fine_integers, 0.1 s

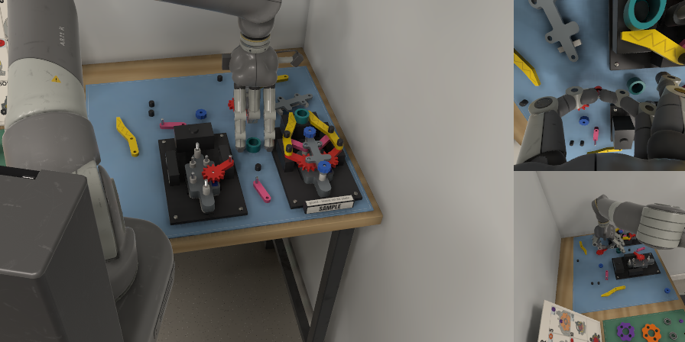R 631 -150 842, 0 0 -100, -97 -23 0, 0, tips 0 -14 157, 30 103 173, 0 9 159, -30 101 174. Base. Camera -352 -259 1658, 70 6 -71, 14 -99 5
63051,-15025,84218,-24633,19459,9,18,0,-1416,15694,3034,10254,17269,0,933,15937,-3034,10063,17409,0,0,0

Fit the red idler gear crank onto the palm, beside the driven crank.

62972,-14971,84405,-24719,19352,9,0,0,-725,15358,3034,9735,17532,0,-249,15292,-3034,9834,17520,10,1,0
